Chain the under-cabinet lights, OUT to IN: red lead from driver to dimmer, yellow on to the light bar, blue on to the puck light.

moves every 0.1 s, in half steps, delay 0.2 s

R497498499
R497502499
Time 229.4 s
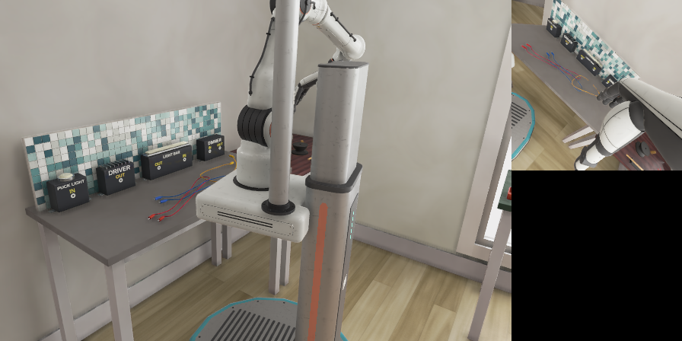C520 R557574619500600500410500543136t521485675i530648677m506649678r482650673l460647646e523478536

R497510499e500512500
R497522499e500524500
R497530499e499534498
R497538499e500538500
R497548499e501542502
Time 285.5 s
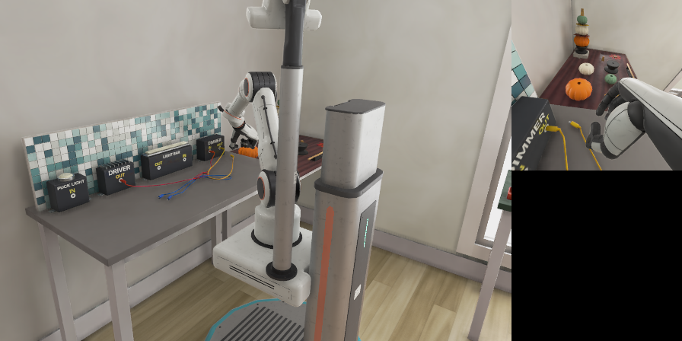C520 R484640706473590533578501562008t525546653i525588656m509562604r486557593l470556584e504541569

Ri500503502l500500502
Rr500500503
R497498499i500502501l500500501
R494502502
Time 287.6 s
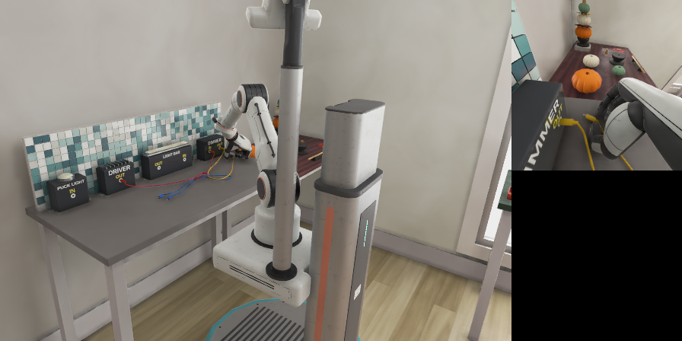C520 R475656713474590534580500560004t525548654i525585656m509562605r486557594l470556585e498553579

Rt499502500i500495500
Rt499503500i500495500
Rt500504500i501495500
Rt500504500i500499500
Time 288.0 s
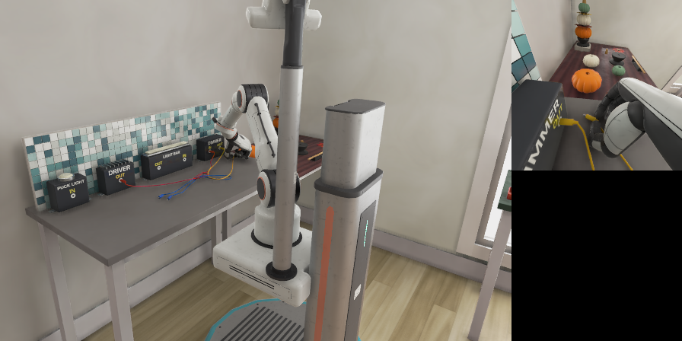C520 R475655713474590534580500560000t524551654i526579657m509562605r486557594l470556585e498553579

Rt500499500i500499500
Rt500502499i500496498m499500499r500500499l500500499
Rt501505498i501494497m500500496r500500496l501500496
Rt501507497i502493496m500500495
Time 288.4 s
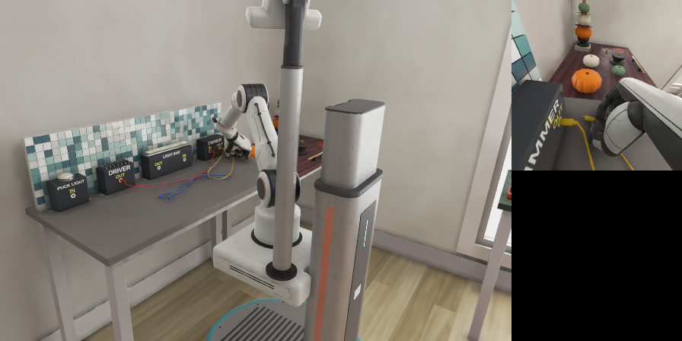C520 R475655713474590534580500560000t524553655i526577657m509562605r486557594l470556585e498553579

Rm500500495r500500496l501501496
Ri501493496m500500495r500500496l501501496
Rt500505498i500495498m500500496r500500496
Rt500503499i500497499m500500496r500501496l500501497
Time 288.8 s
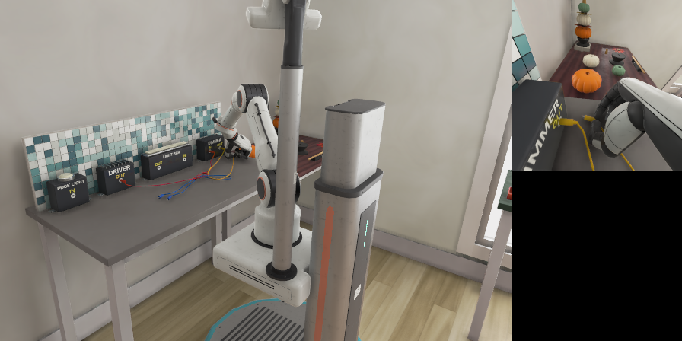C520 R475655713474590534580500560000t525553654i527576657m509562599r486557589l470556580e498553579

Rm500500496l500501497
R502490495m500501497r499502498
R507480491l500500499
R516462479m500501500r499502499
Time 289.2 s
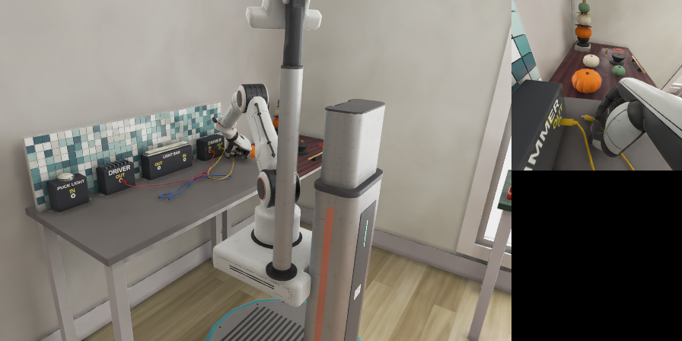C520 R475655713474590534580500560000t525553655i526576657m509562594r486558584l470558576e498552579

R522448467i500496498m500500501
R519444451t500504498
R507452436500498500500i501496498
R479468429499494498500m500500499r500500499
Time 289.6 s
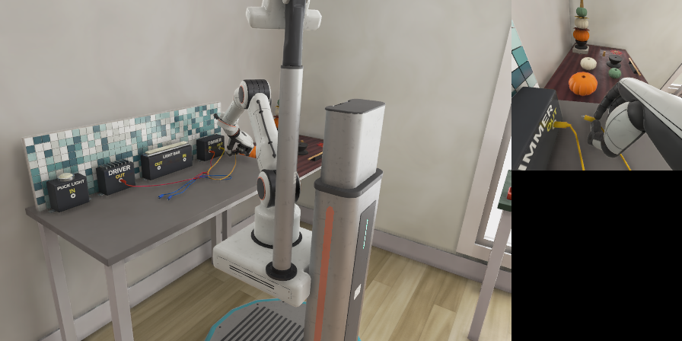C520 R479647708474590535580500560000t524553655i526576657m509563593r485559583l469558575e501544571

R454486425497492499500t501505498i501495498m500501498r500501498l500501499
R441496421497490499500t501506497i501494497m500501497r500501497l500501498
R436498421497490499500t501507497
R434498421497490499500i501493496m500500498r500501498
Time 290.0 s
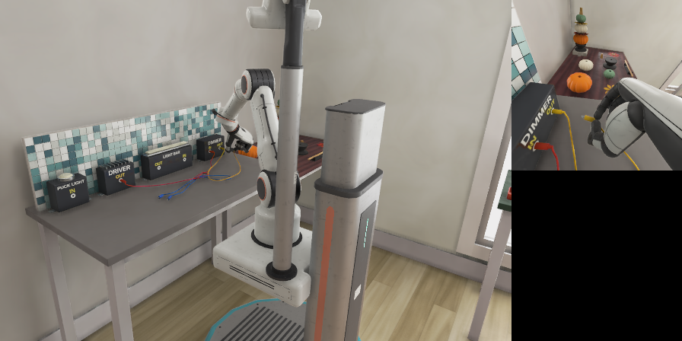C520 R473642693473590534577500563000t525553655i526576657m509563592r486560582l469558574e501536560

R435500423497490499500t501508496
R436502421497488499500l500501499
R435502419496488499500
R435502419496490499500
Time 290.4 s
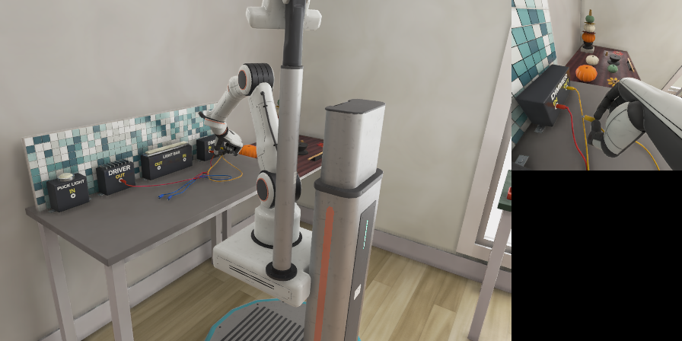C520 R459641676472591531573499568000t525553655i526576657m509563590r486561580l469559573e499532550

R437502424496490499500
R433504437496490501500
R433506456498490501500
R440508485
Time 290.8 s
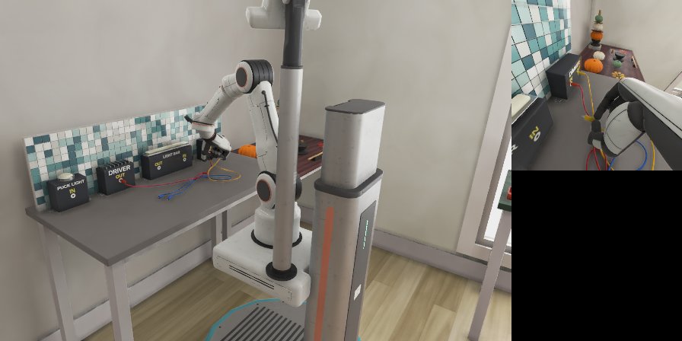C520 R446642659471592528568499574000t525553655i526576657m509563589r486561580l468560572e498530543

R448508508498496501500
R464506517t500507497
R477504512
R489500506t501508496
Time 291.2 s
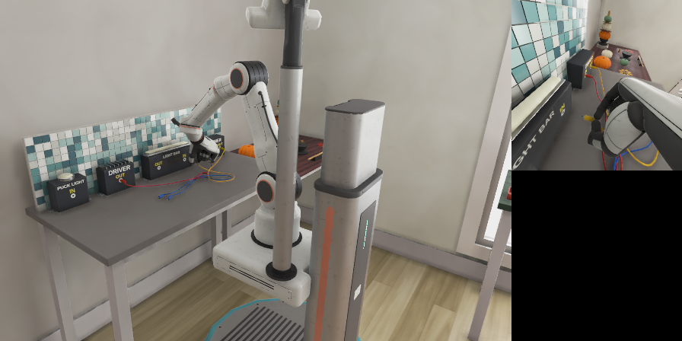C520 R433644657470592526565499576000t524553655i526576657m509563589r486561580l468560572e492532546

Rt501506497i501495497m500501499
Rt501504498i501496498m500500501l501499501
Rm500500502r500499502l501499502
R500498500t500504498m500499503
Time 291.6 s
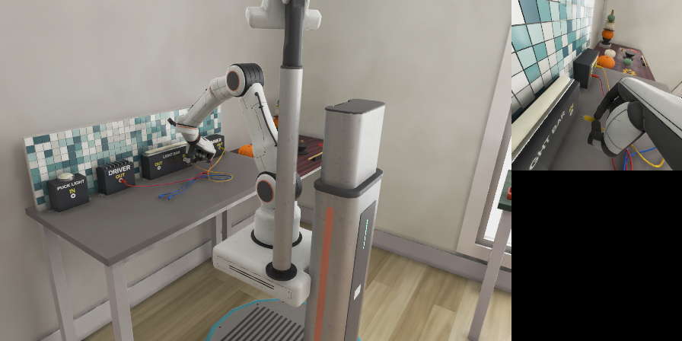C520 R431644658470592526565500576000t524553655i526576657m509564589r486561580l468560572e491533547

R496498506497500499500m500499503r500499502l501499502
R491498510497500497500
R486498515496498495500
R481498517496498495500
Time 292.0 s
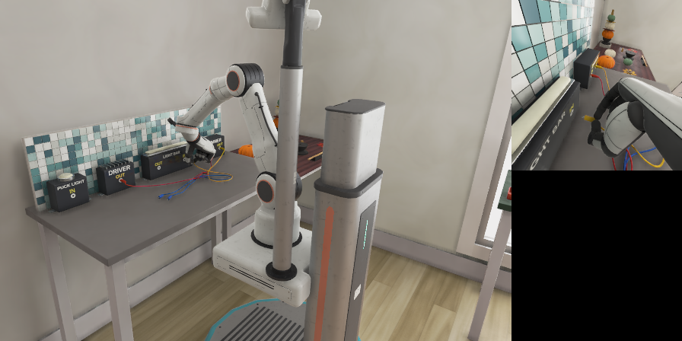C520 R430644659470592525565500576000t524553655i527576657m509563592r486560582l469558574e490534548

R484498514
R488498508499500498500
R492496507r500500501l501500501
R494498506
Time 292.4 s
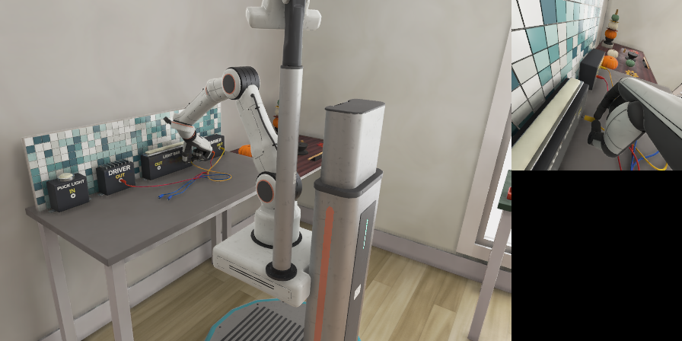C520 R427645662473594522564500577000t524553655i527576657m509563593r486560582l469558575e487537552

Rm500500501
Rt501505498
Ri501495498m500501499r500501498l500501499
Rt501506497i501494497m500501497r499501497l500501498
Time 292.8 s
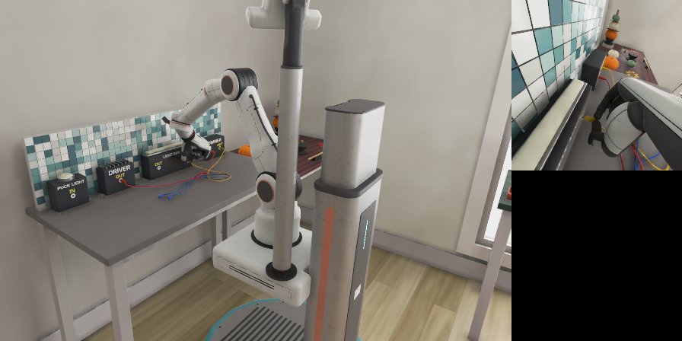C520 R426645664473594522564500577000t524553655i527576657m509562594r486560583l470558576e486537552

R498496501t501508496i501492496
R492496503t502514493i502487492m499500500r500500499l501500500
R487496505t504519490i504482489m499500500l501500500
R483496506m500500499r500500499l500500499
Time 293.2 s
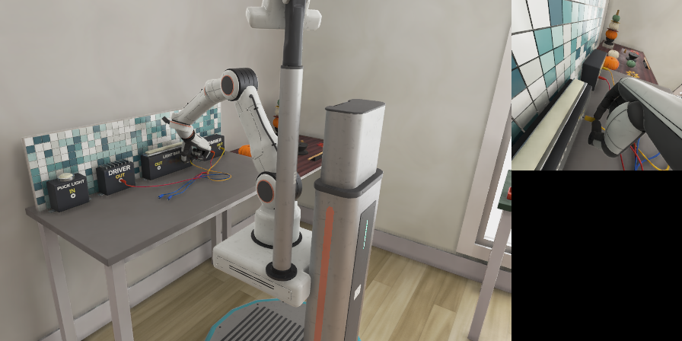C520 R425645664473594522564500577000t523553655i526576657m509563591r485560581l469559574e486537552

R482496509r500501499
R487496507t503519490m500500498r500501498
Ri504481489
hold
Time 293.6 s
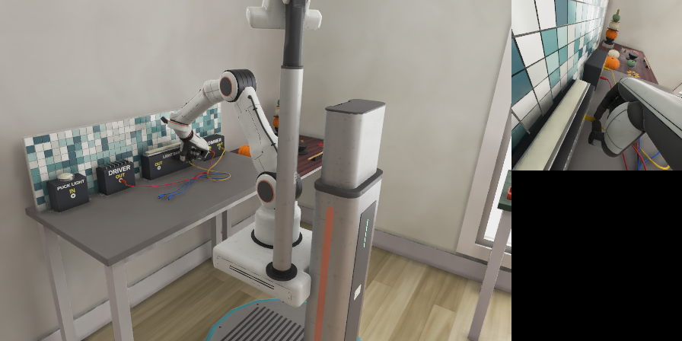C520 R424645664473594522565500576000t523554655i526576657m509563589r486561580l469559573e485538553

R487494507
R489494506
R494494502
R499496498
R501496497t503513492i503487491m500500503r500499502l501499502
Rt502503497i501499496m500499510r500499506l502498508
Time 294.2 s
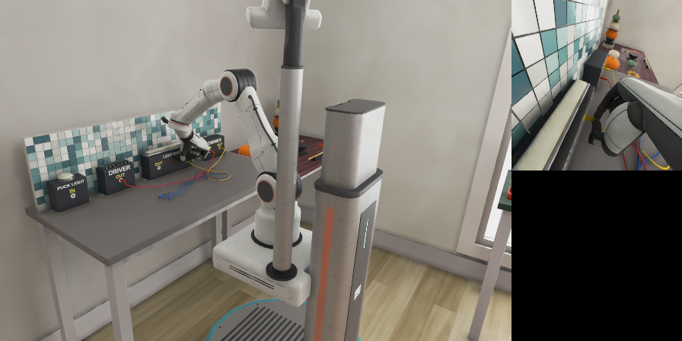C520 R424645664473594523564500577000t523554655i526576658m509563589r486561580l469559573e485538553

Rt501495500i499508499r500495510l501498506
Rt500494500i498509500m500499511r500497510l501498508
Ri498508501m500500508l500499506
Ri500503500m500499505r500500503l501499503
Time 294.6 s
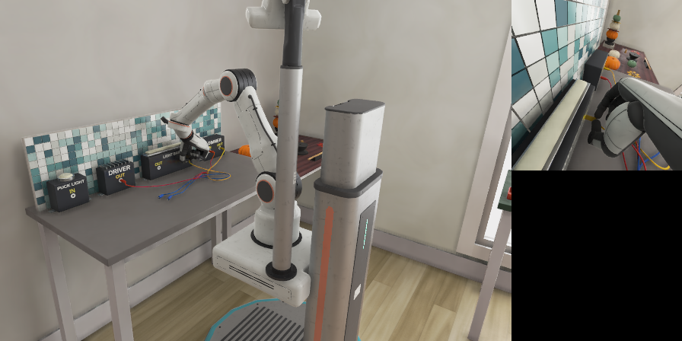C520 R424644664473594522564500577001t525550655i526583656m509562600r486556590l470556580e485538553

Rm500500502r500500502l500500502
R502498499i500499500
hold
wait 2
R505488496t500497500i499503500
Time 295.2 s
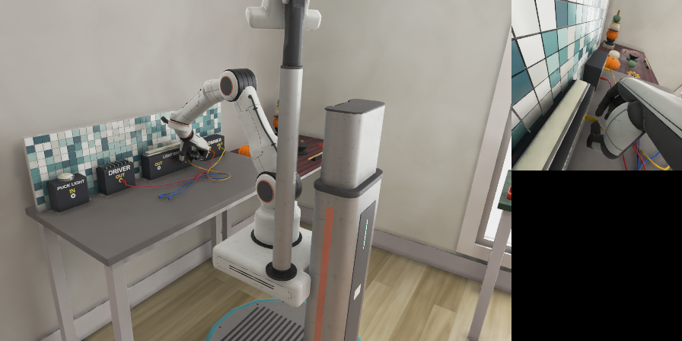C520 R424644664473594522564500577005t524548655i525586657m509561605r486557594l469555585e486538553

R512478492t500494500i499506500
R527464480
R540460469500498500500
R545462459497494499500
R541476454495488498500t500503500i500497500
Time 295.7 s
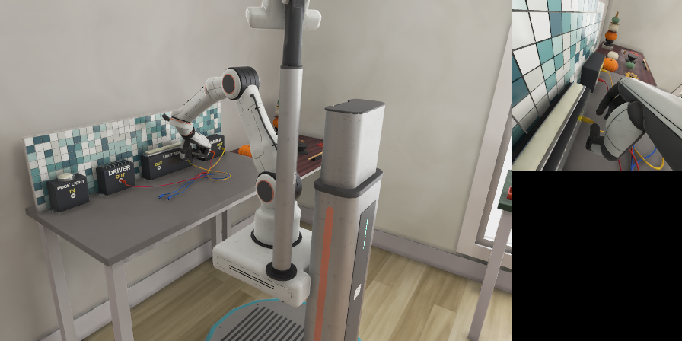C520 R428639661473594523564500577013t524542655i524591657m509562606r486557594l469555585e491533547

R523488456492478496500t500505499i500498499m500500499r500500499l501500499
R501498461489468493500t501507498i501496498m500500497r500501497l501501497
R492502465487466494500t501500500i500499500m499500500r500501500l501500500
R492504465487464494500t500501499i500496499m500500499r500500499l500500499
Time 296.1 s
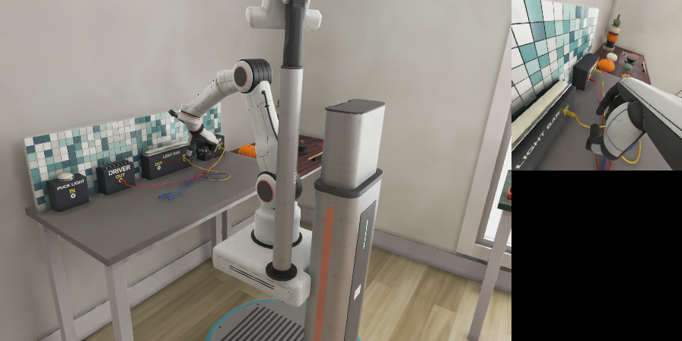C520 R434635651473595514551502586007t524547654i525589656m509562604r486557593l470556584e499528540

R492504465487464494500t500504498i501494498m500500496r500500496l500500497
R492502465487466494500t500507498i501492497l501500496
R492502465488466496500t500497502i500502502m500500503r500500503l500500502
R492504465488466496500m500500503r500500503l500500503
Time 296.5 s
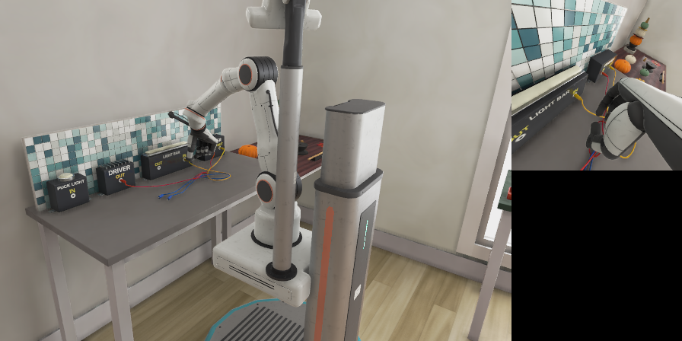C520 R432636643475597500530508595002t525550652i526584654m509561601r486557590l470556581e502527537

R492504465488464496500i499505502m500500503r499500503
R492502465489464498500m500501502r499500502l500500501
R491504463491466499500
R491504463492466501500r500500501
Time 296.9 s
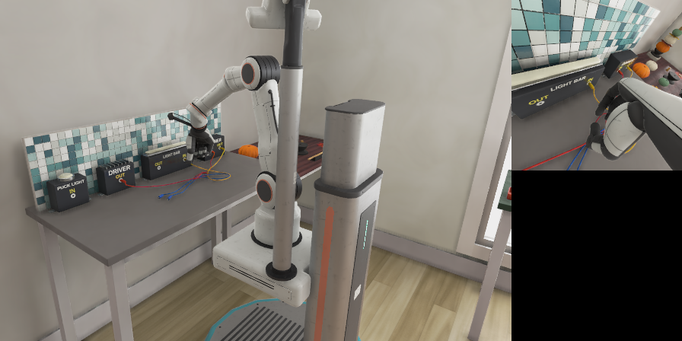C520 R430637635481597486504515599008t524546655i525588657m509561604r486557593l470556584e504526536

R491506463492466503500
R491504463492466503500
R493506462493466505500
R493506462494466508500
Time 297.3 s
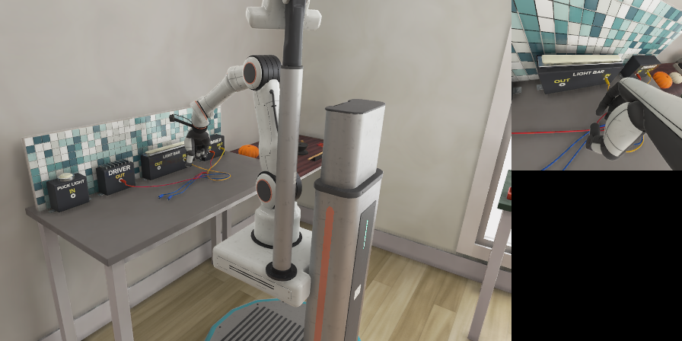C520 R428639625487596475475521595009t524545655i525589657m509562605r486557594l469556584e505526535

R494506460495466510500
R492504460495466510500
R494506460496466512500
R494506460496466514500
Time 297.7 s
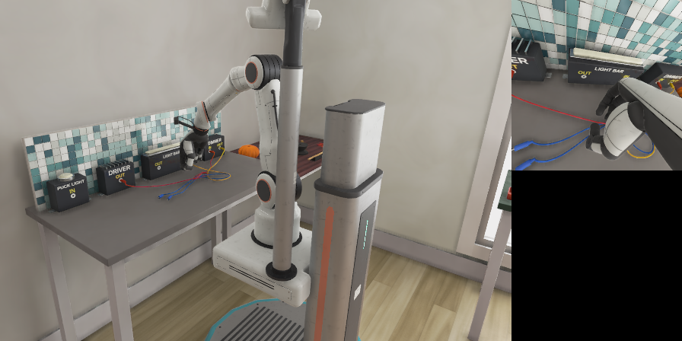C520 R427640618489595470454521586009t524545655i525589657m509562605r486557594l469556584e507526534

R494504460497466516500
R493506462498468518500
R493506462498468518500
R494508460497466516500
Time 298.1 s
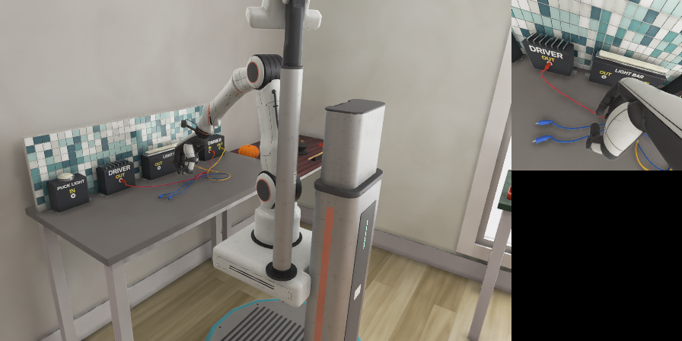C520 R425641609488593466431517571009t524545655i525589657m509562605r486557594l469556584e508525535

R495506461497468516500
R494508460497468516500
R496506463497470516500
R496504470496474514500
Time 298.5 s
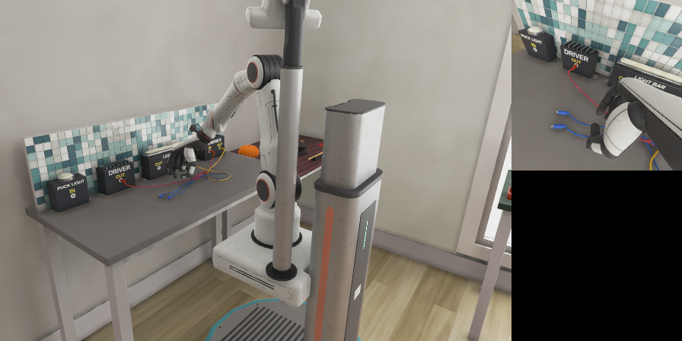C520 R423643601486592463415508552009t524545655i525589657m509562605r486557594l469556584e507526537

R497504480496482508500
R500502487498490505500
R502500493497496503500
R501500496
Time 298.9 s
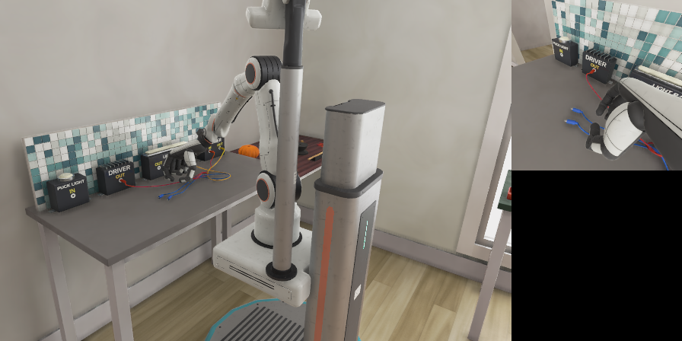C520 R422644595486591460407501536009t525545655i525589657m509562605r486557594l469556584e506527540

hold
hold
R502498499
hold
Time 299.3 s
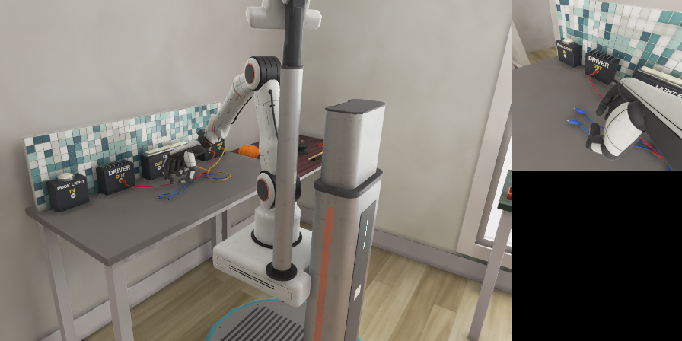C520 R422644595485590459406501535009t525545655i525589657m509562605r486557594l469556584e506527540

hold
R504500501
hold
R502500499
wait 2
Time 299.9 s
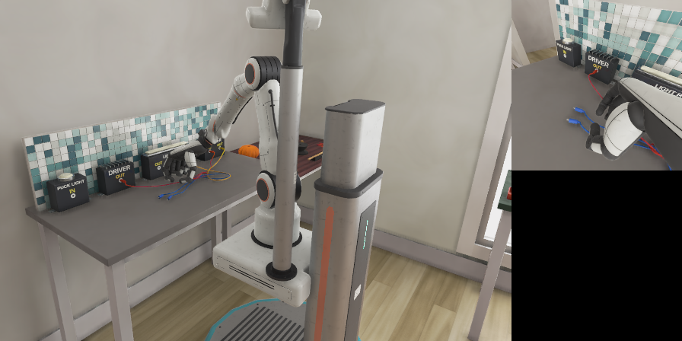C520 R423644595485590459406501535009t525545655i525589657m509562605r486557594l469556584e506527540

R497502492500498500500
R494508483
R489516470500496500500
R485522458
R484524461500496500500
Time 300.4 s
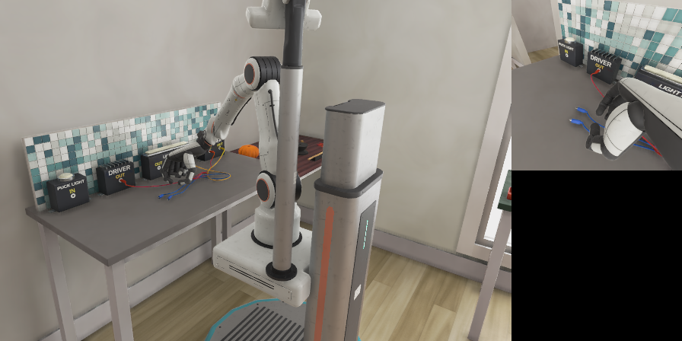C520 R421646591486590458406501533009t525545655i525589657m509562605r486557594l469556584e505527540

R489524470
R493524481500498500500
R499524490
R499518496
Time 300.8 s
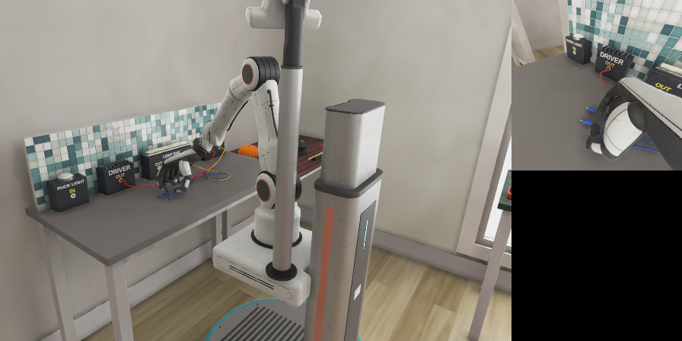C520 R419652584488590458405501531009t525545655i525589657m509562605r486557594l469556584e503528540

R499514498501500502500
R502508499
R502504499
hold
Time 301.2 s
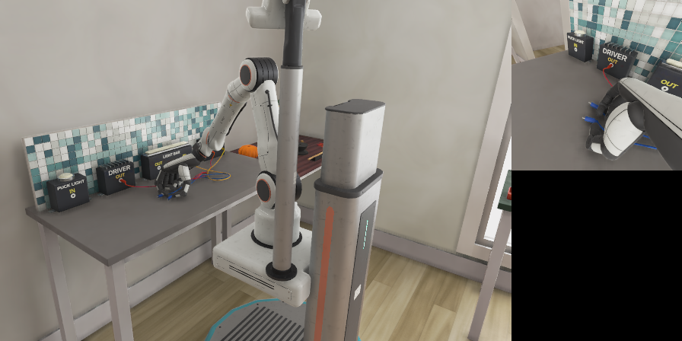C520 R418655584487590458405501531009t525545655i525588656m509562605r486557594l469556584e502528542

Rt499503500i500497500
Rt500505500i501495500
hold
Rt500503500i501495500
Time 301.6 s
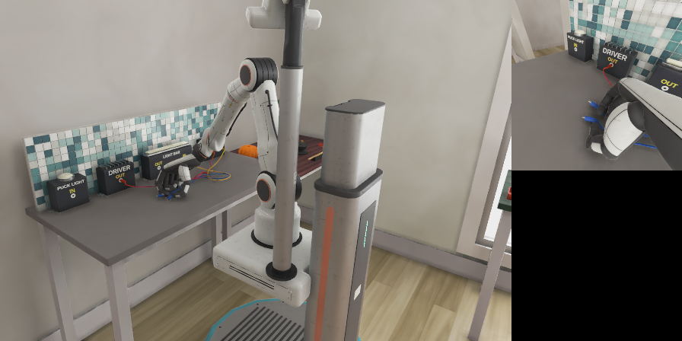C520 R418655584487590458405501531003t525549655i526585657m509562605r486557594l469556584e502528542

Rt499502500i500495500
Rt499502500i500495500
Rt499503500i500495500
Rt500503500i501495500
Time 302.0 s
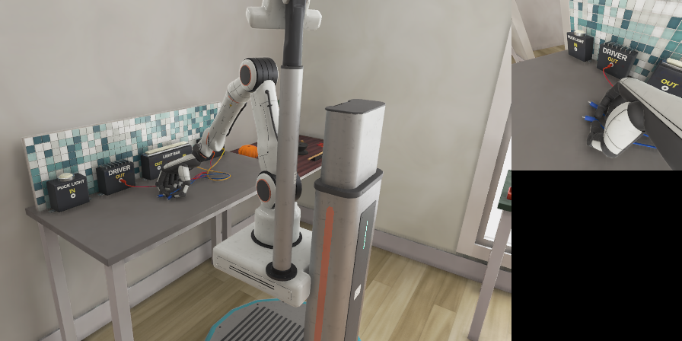C520 R418655584487590458405501531000t525551654i526580657m509562605r486557594l469556584e502528542

Rt500504500i501495500
Rt500504500i500500499
Rt500502499i500497498
Rt500504498i500494497m500500497r500501497l501500498
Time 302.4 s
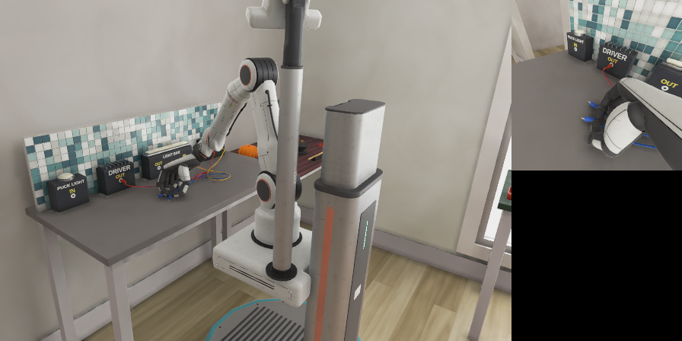C520 R418655584487590458405501531000t525553655i526577658m509562605r486557594l469556584e502528542

Rt501506497i502491496m500499495r500500496l501501496
Rr500500496
Rm500500495r500500496l501501496
Rm500500495r500500496l501501497
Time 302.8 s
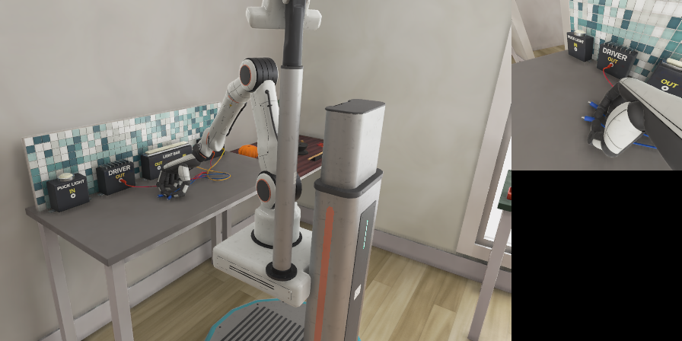C520 R418655584487590458405501531000t525553654i527577657m509561601r486557590l470557581e502528542

Rm500500496r500501496l501501497
Rm500500496r500501496l500501497
Rm500500496r500501496l500501497
R502498499m500500496r500501496l500501497
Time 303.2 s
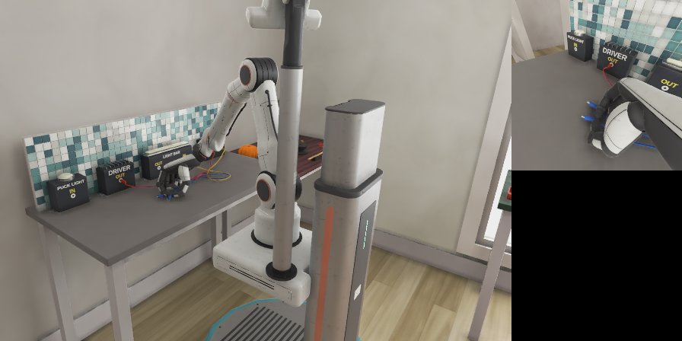C520 R418655584487590458405501531000t525553654i527577657m509562594r486558584l470558576e502528542

R504490499m500501496r500501497l500501497
R505476496t500506497i500493496r499501497
R507458495501502496500t500504498i500495497m500502498r499502498
R511450496500506489500i500496498m500501501r499502500l501500500
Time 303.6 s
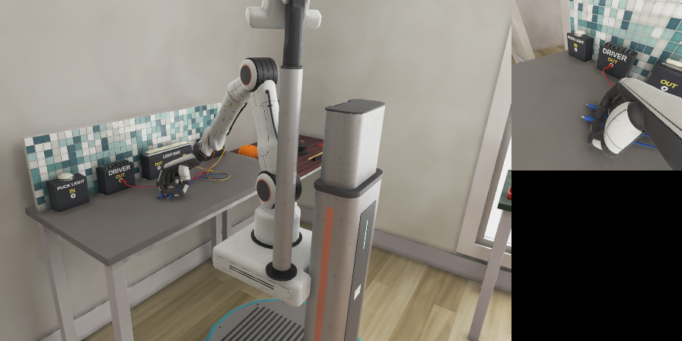C520 R419653584487590458405501531000t525553655i527577657m509563590r486559581l469559573e503528541

R515454499502510480500i501495497l501499501
R515464501501516472500t501505498m500500501r500501500
R513470506502520470500i501494497m500500499l500500499
R512476511506522470500t501506497i501493496r500501499
